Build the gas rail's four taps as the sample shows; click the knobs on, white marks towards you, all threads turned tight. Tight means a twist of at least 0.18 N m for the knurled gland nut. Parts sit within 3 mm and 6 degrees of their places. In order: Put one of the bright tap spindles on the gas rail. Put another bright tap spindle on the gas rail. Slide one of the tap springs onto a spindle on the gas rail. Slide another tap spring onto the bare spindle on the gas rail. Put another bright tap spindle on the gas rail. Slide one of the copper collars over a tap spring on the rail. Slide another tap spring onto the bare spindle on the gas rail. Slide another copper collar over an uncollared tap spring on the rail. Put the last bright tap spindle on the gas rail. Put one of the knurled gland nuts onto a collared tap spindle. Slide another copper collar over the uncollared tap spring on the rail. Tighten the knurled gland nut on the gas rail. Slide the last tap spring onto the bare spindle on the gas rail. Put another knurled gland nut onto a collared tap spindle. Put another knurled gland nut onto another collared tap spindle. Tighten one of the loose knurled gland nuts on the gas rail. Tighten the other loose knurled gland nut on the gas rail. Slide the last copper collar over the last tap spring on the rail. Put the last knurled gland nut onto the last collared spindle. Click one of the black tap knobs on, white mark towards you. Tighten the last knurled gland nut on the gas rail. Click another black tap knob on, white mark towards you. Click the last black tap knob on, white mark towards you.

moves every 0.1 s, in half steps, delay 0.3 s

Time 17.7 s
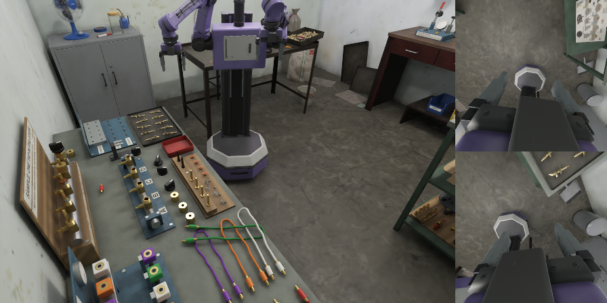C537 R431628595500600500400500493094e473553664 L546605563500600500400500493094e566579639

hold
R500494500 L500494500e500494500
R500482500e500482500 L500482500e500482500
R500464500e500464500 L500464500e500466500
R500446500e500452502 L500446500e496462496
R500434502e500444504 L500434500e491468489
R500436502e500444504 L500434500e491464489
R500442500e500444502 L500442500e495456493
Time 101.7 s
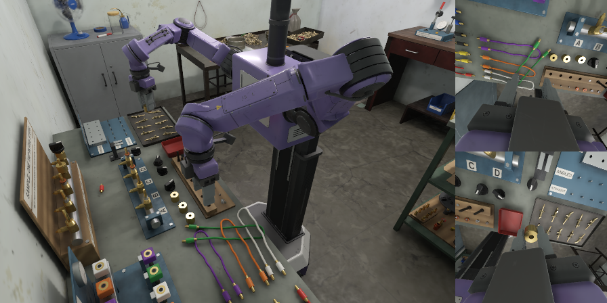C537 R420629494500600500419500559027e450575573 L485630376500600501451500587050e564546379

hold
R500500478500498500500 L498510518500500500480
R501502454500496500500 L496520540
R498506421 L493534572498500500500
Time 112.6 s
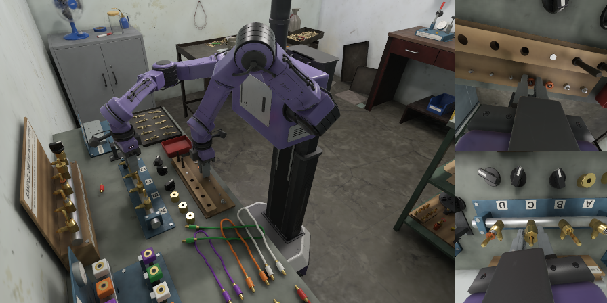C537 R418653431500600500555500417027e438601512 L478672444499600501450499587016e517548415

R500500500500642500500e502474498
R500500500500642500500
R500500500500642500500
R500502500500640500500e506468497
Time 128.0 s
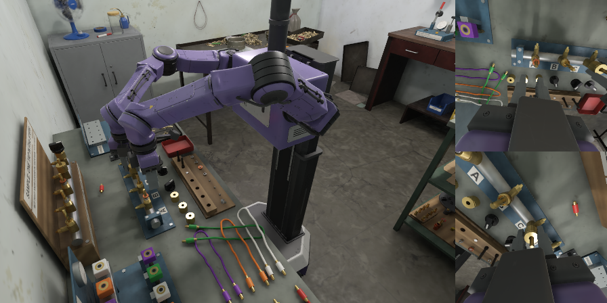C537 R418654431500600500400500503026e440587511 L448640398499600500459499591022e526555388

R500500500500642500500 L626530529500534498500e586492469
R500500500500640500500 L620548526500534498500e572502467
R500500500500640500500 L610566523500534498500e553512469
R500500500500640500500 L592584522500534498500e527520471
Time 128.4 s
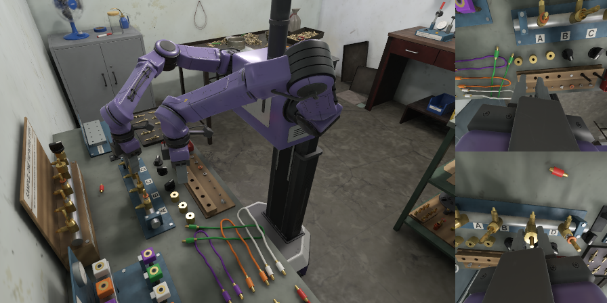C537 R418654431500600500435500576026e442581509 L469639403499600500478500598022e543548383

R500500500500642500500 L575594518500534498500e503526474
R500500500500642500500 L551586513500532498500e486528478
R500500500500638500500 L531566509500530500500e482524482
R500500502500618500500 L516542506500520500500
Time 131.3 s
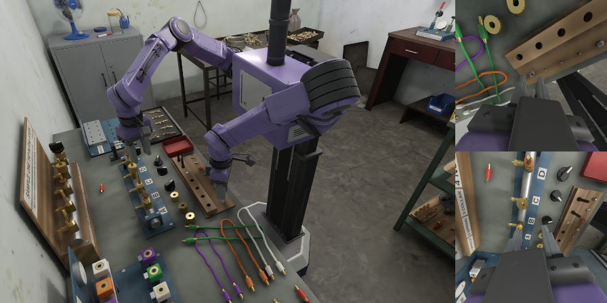C537 R432637424500600500555500584042e456562502 L496663408500600500518500598022e550554374

R559600474498380500500e479574470
R542596482498382500500e478574478
R525578489498386500500e479568488
R513554495500406500500e484552494
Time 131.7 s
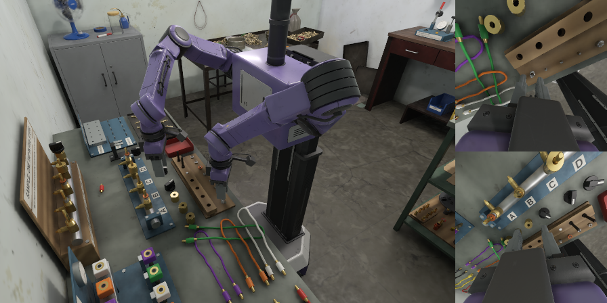C537 R448646416500600501485499599042e455568497 L495663408500600500518500598022e550554374

R504530498500438500500
R500512500500470500500
hold
R500500500
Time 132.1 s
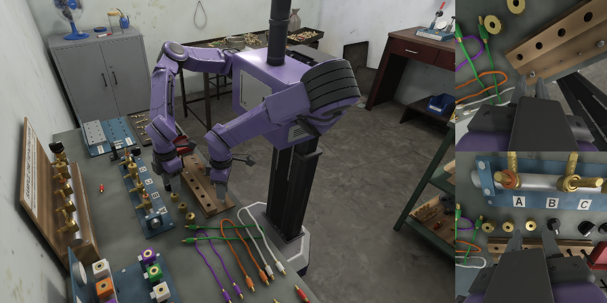C537 R454661414500600500427500568042e451580494 L495663408500600500518500598022e550554374

hold
R500500500500500500500
hold
hold
hold
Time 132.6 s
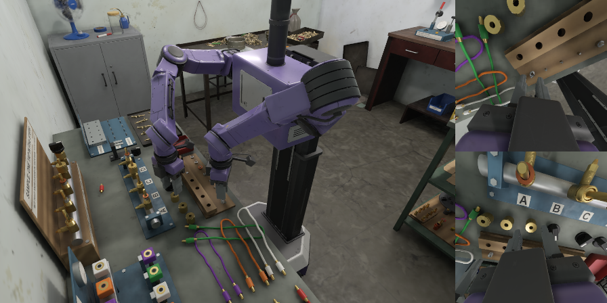C537 R454662414500600500419500558042e451582494 L495663408500600500518500598022e550554374

R504518502 L502516502500490500500
R506536505 L502534504500482500500
R506550505 L501546506
R502548504 L500546504
R500540502 L500536502
R500526500 L500524500
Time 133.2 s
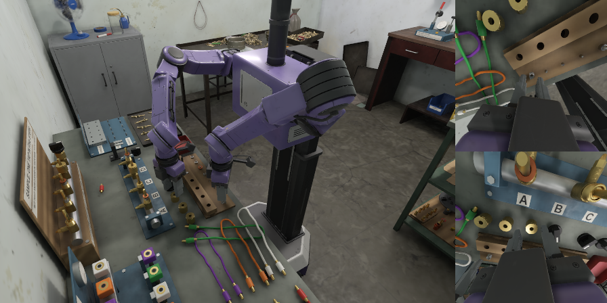C537 R455666414500600500419500558042e451583493 L496666409500600500512500599022e548554375

R500514500 L500512500
hold
hold
L500500500500498500500
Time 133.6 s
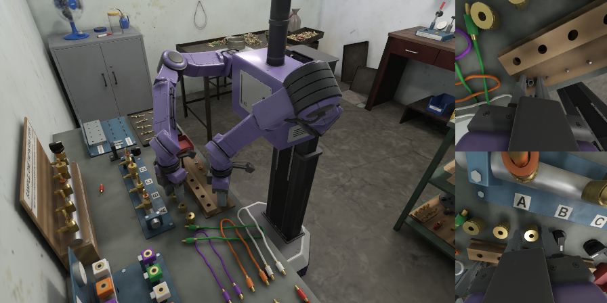C537 R455672414500600500419500558042e451586492 L496672409500600500510500599022e542556376

R500500500500500500460 L500500500500498500478
R500500500500500500460
R500500500500500500470
hold
hold
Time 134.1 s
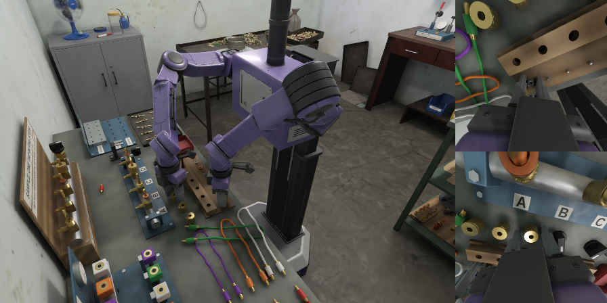C537 R455673414500600500419500558030e451587492 L496673409500600500509500600020e542556376

hold
R502486500e495498506 L500484500e517500494
R500470500 L500466500e531492493
R498438502 L496432500500492500500e550476499
R493410505 L490402501500484500500e559464510
R485390512 L474382503500478500500e554460518
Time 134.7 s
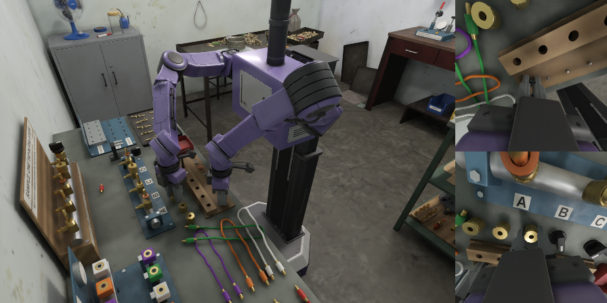C537 R455672414500600500419500558027e450587492 L495672409500600500509500600011e542556376

R476382520 L455378505500474500500e538462526
R459386530 L431386505500474500500e505468533
R446394539 L409400505500474498500
R428410551 L389418507500474498500
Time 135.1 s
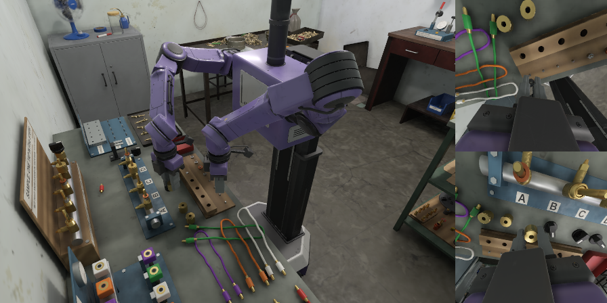C537 R453657416500600500419500558027e450580495 L493655409499600500500500600011e551551376

R418426558e480476562 L374438509500474500500
R409446565 L366458510500476502500
R402460570 L362474510502476502500e399518544
R398476572 L360488508502474502500e393532543
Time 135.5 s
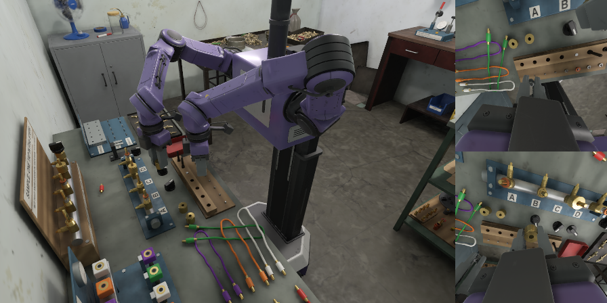C537 R444639422500600500419500558027e448571504 L478638410500600500484500599011e549546383

R398488574 L360500508500474502500e391546547
R398500574 L360508508500474502500
R402508570 L364516508500474502500
R420510558 L389516507500476502500
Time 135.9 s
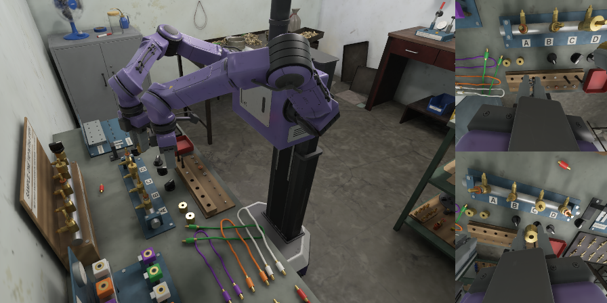C537 R427632434500600500419500558027e444570515 L454634411500600501470499595011e532548391

R444510540 L417516506500478502500
R467506523e492514515 L452510501498484502500
R485502512 L476506498500490502500
hold
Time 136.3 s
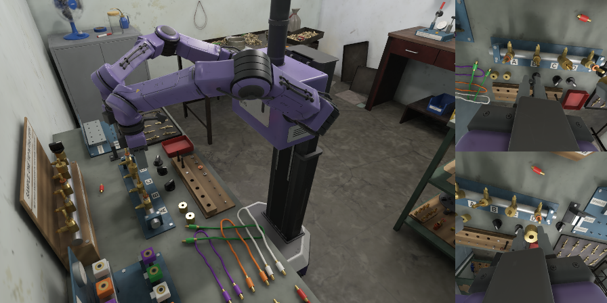C537 R411634446501600500419501558027e441572523 L433636413501600501456500590011e514558400

L496500498500498502500
R500500500
L500500500
hold
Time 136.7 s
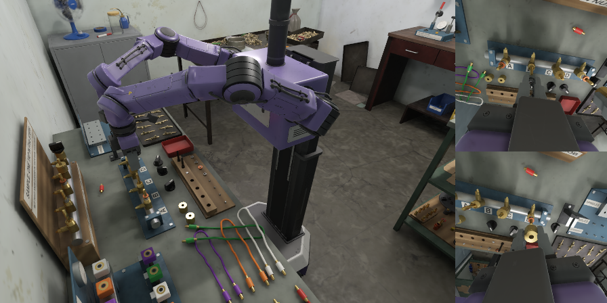C537 R408634448500600500419500558027e440574525 L428637413500600501451499587011e509563403

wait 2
R500510500 L500512502
R500524502 L500524502
R500540502 L500534502
R500546500 L500532500
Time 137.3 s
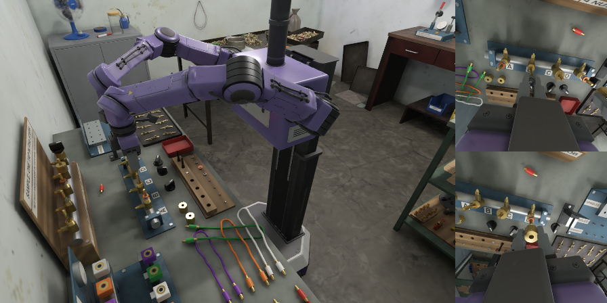C537 R408635448500600500419500558027e440574525 L428637413499600500451499587011e509563404

R502550500 L500528500
R502548500 L500522500
R502538500 L502514500
R500528500
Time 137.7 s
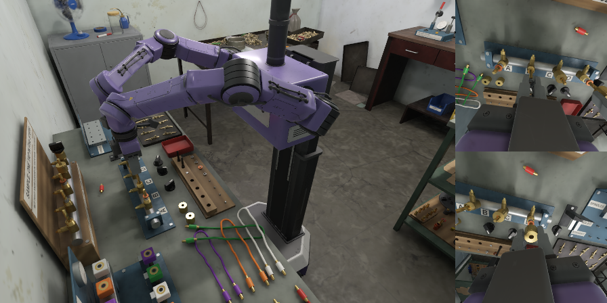C537 R408641448500600500419500558027e439576525 L428642413500600500451500587011e508564404

hold
hold
hold
hold
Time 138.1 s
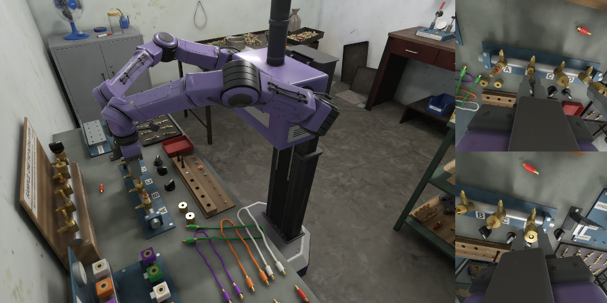C537 R408648448500600500419500558027e439579525 L428644413499600500451500587011e508565403

L500516500
R500502500e498508504 L500534500
R500516500 L500550500
R500530500 L500550500
R502532500 L500540500e493520493
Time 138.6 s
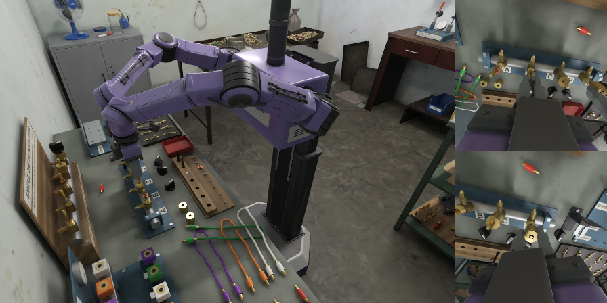C537 R408648448500600500419500558027e439579525 L428646413499600500451499587011e508565403

R502522500500502500500 L500524500
R502510500500514500500
R500504500500534500500 L502504500500500500531
R500504500500568500500e505486494
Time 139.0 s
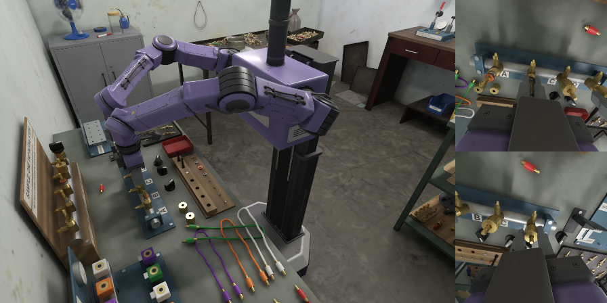C537 R408652448500600500419500558027e438581525 L428654413500600500451500587011e506568403

R500504500500600500500 L500498500
R500504500500620500500e509474491 L498480500
R500504500500628500500 L498460500
R500504500500630500500e514470485 L498440500
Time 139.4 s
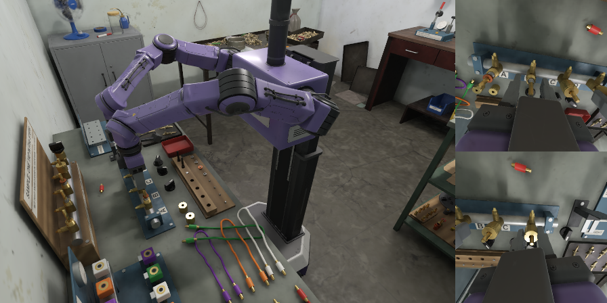C537 R408653448500600500435500576027e438580524 L428654413500600500451500587042e506569403

R500504500500632500500 L504430498
R500504500500630500500e516470482 L525436493500494500500
R500504502500630500500 L550452483500488500500
R500504502502630500500e518472480 L577490474500484500500
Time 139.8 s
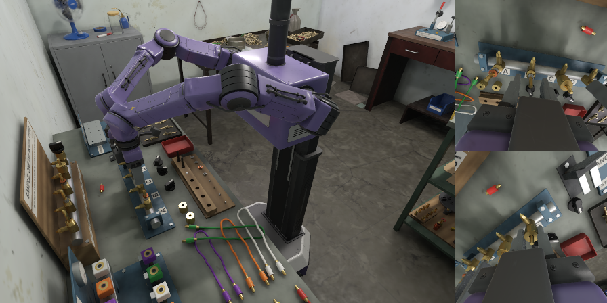C537 R408653448500600500504500600027e440575522 L428647413499600500451499587042e507567403

R500504502502628500500 L596524468500482498500
R500504502502612500500 L604554466500482498500e561464456
R500504502502590500500 L602570466500482498500
R500504502502560500500e518480478 L598580470500482498500
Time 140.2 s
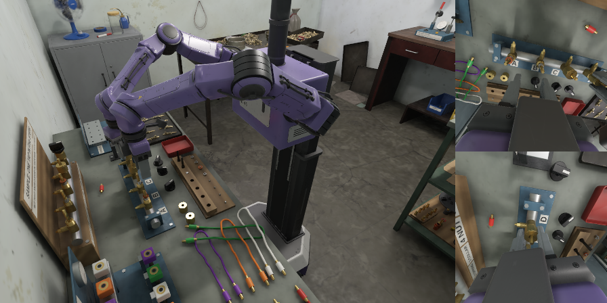C537 R408653448500600500572500569027e443570519 L437641410499600500445499584042e514558400

R500504502502534500500 L589582473500484500500
R500504502502516500500 L571570479500484500500
L548554485500486500500
L527534491500488498500
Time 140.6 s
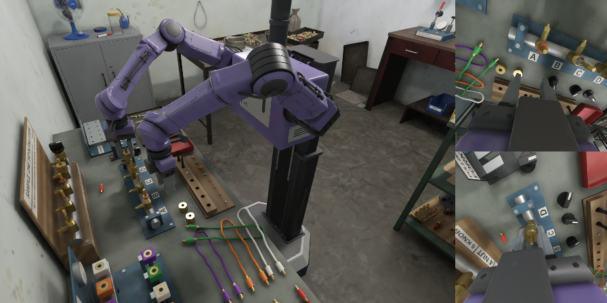C537 R408653448500600500597500526027e446566515 L454653405499600500436500577042e523553393

L515520495
hold
hold
hold
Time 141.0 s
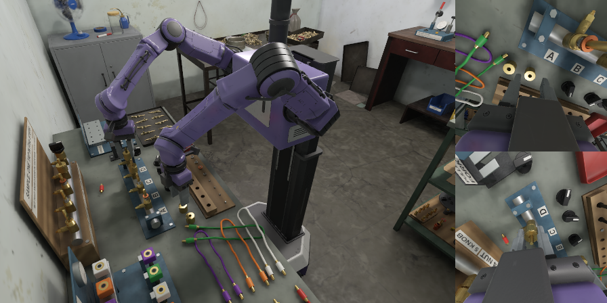C537 R408653448500600500598500522027e447565514 L462662402499600500430500572042e526552391

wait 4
L500518504
L501536506
L501548506
L500548502e478524496
L500538500
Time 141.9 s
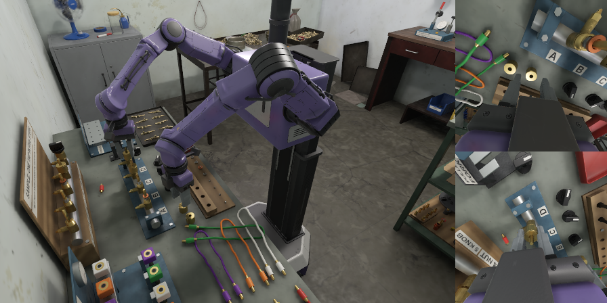C537 R408653448500600500598500522027e447565514 L463663402500600500430500571042e525553392

L500526500
L498514500
hold
hold
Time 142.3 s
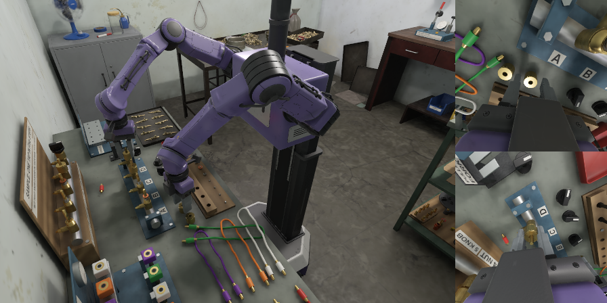C537 R408653448500600500598500522027e447565514 L463671403500600500430500571042e521556391

L500500500
L500500500500500500460
L500500500500500500460
L500500500500500500467
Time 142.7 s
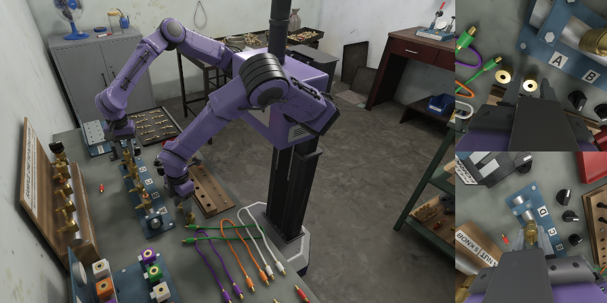C537 R408653448500600500598500522027e447565514 L463673402500600500430500571042e520557391

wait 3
R500504502500484500510 L500486500
R500504502500464500509 L498468500
R500502502500426500500 L490440499500496500500
R502500500500394500500 L480416496500492500500
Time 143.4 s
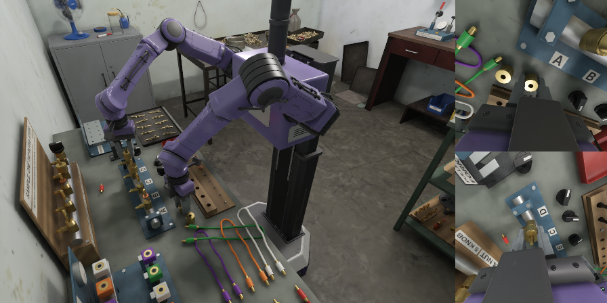C537 R408653448500600500598500522027e447565514 L463673402500600500430500571027e520557391

R502498500500370500500e477530524 L467400493500488500500
R502500500500362500500 L453392487500488500500
R500500500500360500500e475536526 L439396484500488500500e507490507
R498502500500360500500 L430400481500490500500
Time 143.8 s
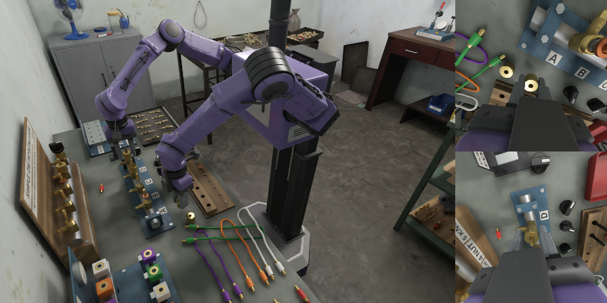C537 R408653448500600500584500555036e446566516 L462665402500600500429500570027e524554392

R498500500500360500500e480538522 L424410480500488500500
R500500500500360500500 L422420480500488500500
R500500502500360500500 L431442483500488500500
R500500502500360500500e484536516 L447464487500490500500
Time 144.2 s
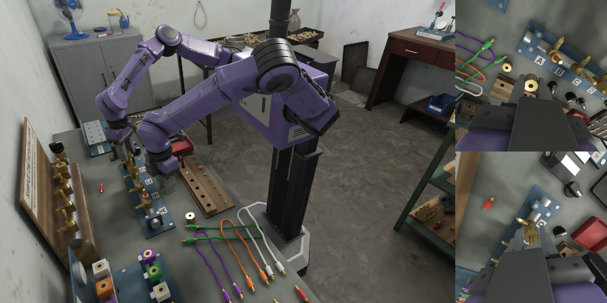C537 R408653448500600500517500599036e442572520 L452647400500600500424500565027e526551393

R500500500500360500500 L467482491
R500500500500360500500e486538515 L481492494500496502500
R502500500500360500500
R502500500500360500500e489538511
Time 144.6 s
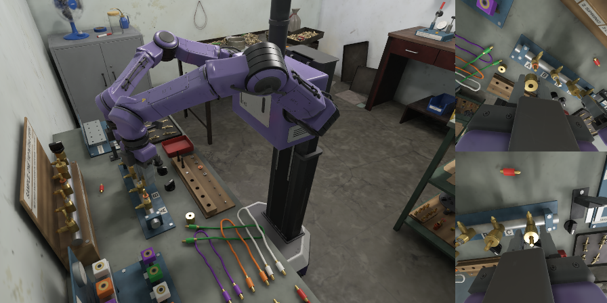C537 R408653448500600500438500579036e439578523 L440635397500600500420500559027e520554397

R502500500500360500500
R500500500500360500500e491538507
R500500500500360500500
R500500500500360500500
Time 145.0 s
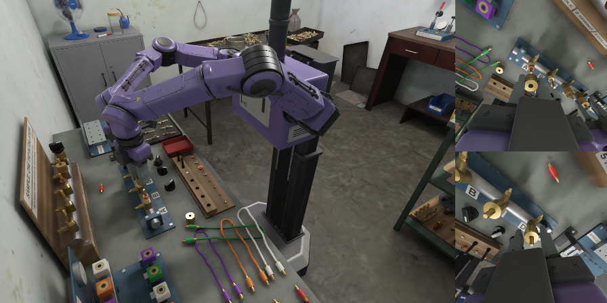C537 R408653448500600500400500508036e437584526 L438634396499600500418499558027e519555397

R500500500500360500500e495532506
R500500500500360500500
R500500500500360500500e496534502
R500500500500360500500
